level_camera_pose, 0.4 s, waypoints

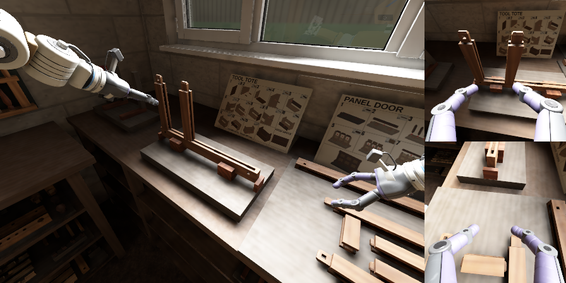R 341 393 320, -54 77 34, 54 0 84, 53, tips 0 -36 146, 0 35 146. L -208 206 527, 39 59 71, 87 2 -49, 58, tips 0 38 146, 0 -37 146. Base. Head 20 34. Camera 516, 0 57 82, 100 0 0
R585598330446577534554500584053t500500500i500500500 L448551382539559571587502451058t500500500i500500500 B500500500 E500500

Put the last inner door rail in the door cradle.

R616607327458585531559500581054i500501500 L448552382539559571587501451058
